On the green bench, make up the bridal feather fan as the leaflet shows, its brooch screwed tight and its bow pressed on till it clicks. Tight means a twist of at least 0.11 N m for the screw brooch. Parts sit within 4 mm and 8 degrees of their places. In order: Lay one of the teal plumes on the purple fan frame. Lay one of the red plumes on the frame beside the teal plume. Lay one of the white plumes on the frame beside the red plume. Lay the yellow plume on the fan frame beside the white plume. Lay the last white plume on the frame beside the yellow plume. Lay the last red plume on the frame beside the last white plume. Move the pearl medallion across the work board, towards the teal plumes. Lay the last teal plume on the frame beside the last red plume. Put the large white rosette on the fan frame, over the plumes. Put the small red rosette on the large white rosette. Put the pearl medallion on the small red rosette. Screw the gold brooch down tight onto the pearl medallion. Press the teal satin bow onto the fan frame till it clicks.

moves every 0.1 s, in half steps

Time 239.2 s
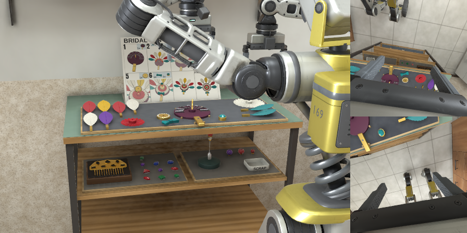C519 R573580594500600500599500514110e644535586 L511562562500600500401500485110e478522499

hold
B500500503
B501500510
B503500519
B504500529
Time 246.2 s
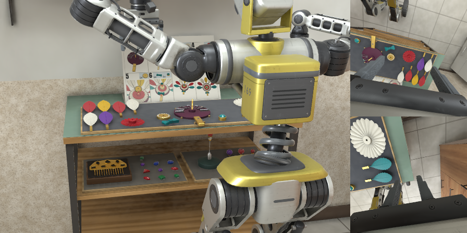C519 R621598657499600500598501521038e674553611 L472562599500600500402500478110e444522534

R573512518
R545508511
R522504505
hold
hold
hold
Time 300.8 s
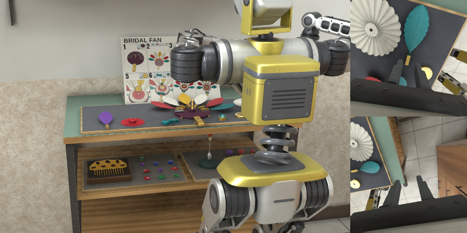C519 R630599659500600500598500521038e678554606 L571626655500600500520500402028e512561614

L500536502
L502536502502500500500
L500524500
L500510500500500500472
L500502500
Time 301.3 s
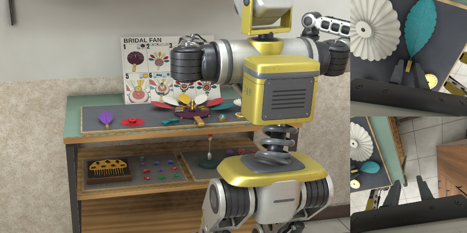C519 R630599659500600500598500521038e678554606 L571633655500600500520500402008e513564614

hold
hold
L500498500
L500484500
L500462500
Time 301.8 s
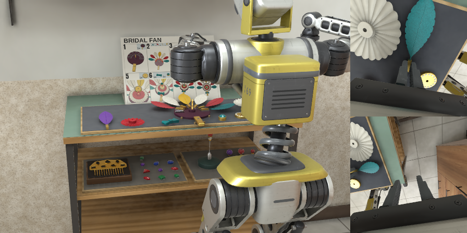C519 R630599659500600500598500521038e678554606 L571631655500600500520500402007e513564614

L496432500500494500500
L488414497500484500500
L470432496500462500500
L456464493500442500500
L448486493498432500500
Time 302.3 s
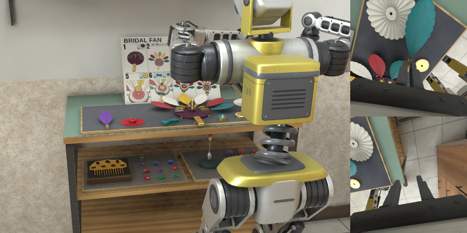C519 R630599659500600500598500521038e678554606 L564614654500600501552501414007e505554614

L448496491498430500500e448482493
L448502491500430500500
L450500493500432500500
L448500493500432500500
L448500491500430500500
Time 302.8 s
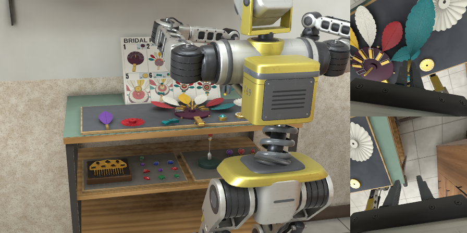C519 R630599659500600500598500521038e678554606 L551614652500600501591500458007e492550612

L450500491500430500500
L450500493498430500500
L448500493498430500500
L448500493500432500500
L450500491500432500500
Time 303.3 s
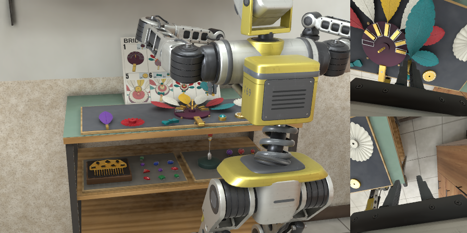C519 R630599659500600500598500521038e678554606 L536614649500600500596500529007e479548608

L450500491500430500500
L448500493500430500500
L448500493500432500500
L448500493498432500500
L448500493498432500500
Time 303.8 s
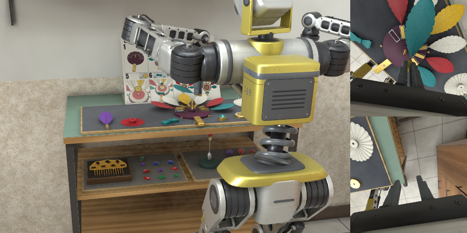C519 R630599659500600500598500521038e678554606 L522614647500600500557500582007e468547602

L450500491500430500500e468486474
L450500491500430500500
L450500493500432500500
L450504493500434500500
L456524493500442500500
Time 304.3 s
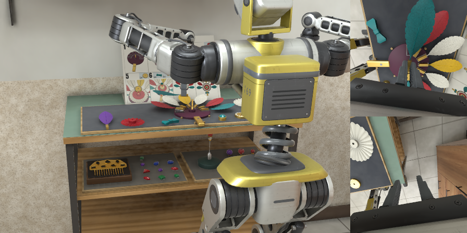C519 R630599659500600500598500521038e678554606 L508615645500600501497499600007e460545595

L466546496498454500500
L482552497498474500500
L494542500
L500524500
hold
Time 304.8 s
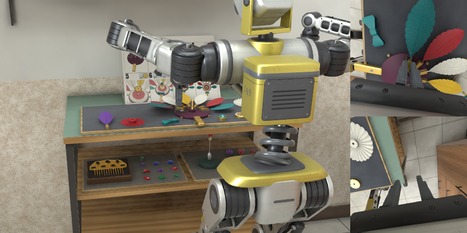C519 R630599659500600500598500521038e678554606 L504625645500600500480500598007e457550594

L502500500
hold
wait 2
R484504507 L500510500
R463510516 L500522500502500500500
R436520528 L498526500
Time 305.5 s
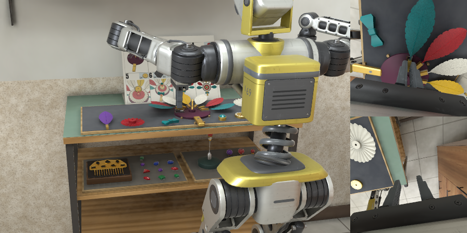C519 R626600661500600500598500521038e675554609 L505628645500600500480500598007e458551594

R414526539 L498520500
R395530546500502500500 L500512500
R385534547e411500573 L500506500500500500510
R383536547e406500564 L500504500500500500508
R387540547 L500498500
